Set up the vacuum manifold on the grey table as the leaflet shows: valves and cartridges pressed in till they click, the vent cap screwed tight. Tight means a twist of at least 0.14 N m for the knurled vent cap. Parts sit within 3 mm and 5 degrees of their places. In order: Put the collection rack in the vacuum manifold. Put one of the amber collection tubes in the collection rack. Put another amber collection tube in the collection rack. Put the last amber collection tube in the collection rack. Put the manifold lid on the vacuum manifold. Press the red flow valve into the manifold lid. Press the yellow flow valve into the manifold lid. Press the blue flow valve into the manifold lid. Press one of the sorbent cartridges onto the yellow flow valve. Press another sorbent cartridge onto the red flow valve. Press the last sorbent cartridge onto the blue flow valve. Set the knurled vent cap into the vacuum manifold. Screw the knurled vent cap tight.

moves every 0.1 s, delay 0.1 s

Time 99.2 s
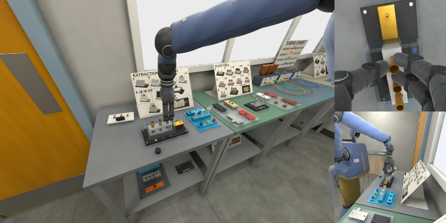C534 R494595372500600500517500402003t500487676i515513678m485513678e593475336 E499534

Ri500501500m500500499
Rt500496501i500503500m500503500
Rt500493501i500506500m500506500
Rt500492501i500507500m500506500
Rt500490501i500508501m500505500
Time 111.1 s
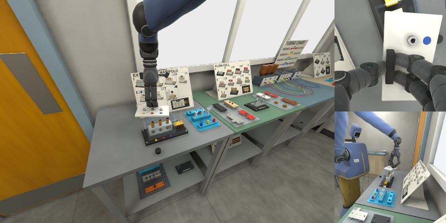C534 R477576375500600493506493400006t500485675i515513678m485514678e563448316 E499534

R512511495500477500500
R507511497499483500500
R502507498499489499500
R499502499500494499500
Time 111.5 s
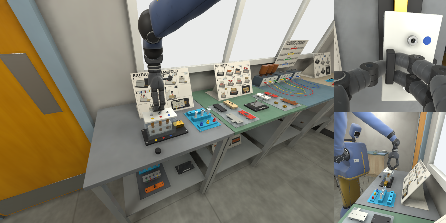C534 R481582374502600493535492407006t500485675i515513678m485514678e566449318 E499534

R498499499
hold
hold
R499499499
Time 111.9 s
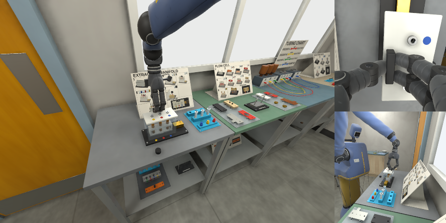C534 R482582374503600493538492408006t500485675i515513678m485514678e565449318 E499534

R498501499
R498502499500501501500
R499503499
R499504499
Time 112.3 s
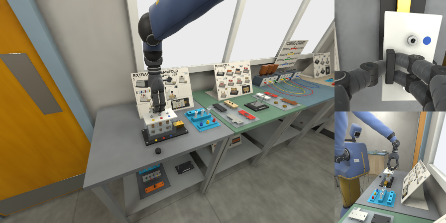C534 R481583374502600493538493408006t500485675i515513678m485514678e566450318 E499534

R498504499
R498504498
R499504498
R499504499
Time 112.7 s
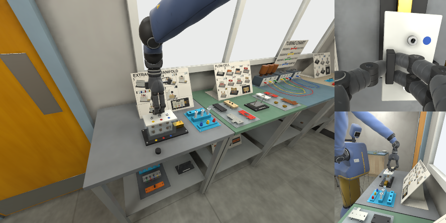C534 R481586374502600493537493408006t500485675i515513678m485514678e566451320 E499534

R499503499
R499503499
R499498499
hold
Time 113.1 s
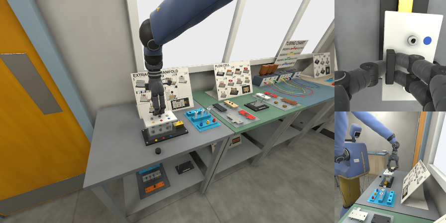C534 R481587374502600493537493408006t500485675i515513678m485514678e566452321 E499534

R499499499
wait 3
Rt500518492i500485493m500484493
Rt500505498i500495498m500495498
Rt500499500i500501500m500501500
Rt500498500i500502500m500502500
Rt500497500i500503500m500503500
Ri500503500m500503500
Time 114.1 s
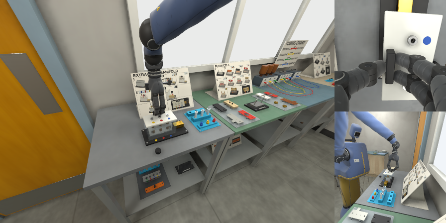C534 R481587374502600493537493408010t500482676i515516678m485516678e566452321 E499534

Rt500498500
Ri500503500m500503500
R499498499
R499491498t500499501i500502500
R500482499500501500500t500498501
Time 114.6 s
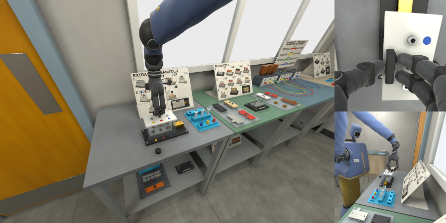C534 R481587374502600493537493408017t500480676i515520678m485520678e566452321 E499534

R503475499500503500500
R509475500501506500500
R525482503501512500500e532506501
R541491506501518499500e544513504
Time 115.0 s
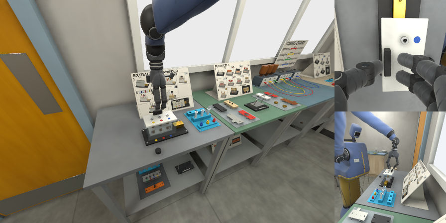C534 R485577374501600494531494405019t500478677i515520678m485520678e570449316 E499534

R551500509500521499500e548515503
R551504507500522499500e550521506
R550507506501522499500e550522505
R550509507501522498500
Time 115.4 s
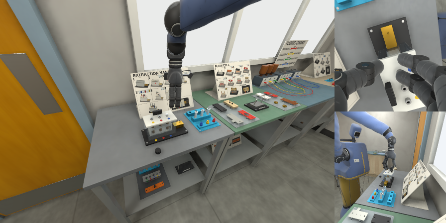C534 R506577378499600494500494400019t500478677i515520678m485520678e591455318 E499534

R550510507501521498500e544524501
R550511507501521498500e547529502
R551513508501522498500e543525498
R550515507501522498500e537520494
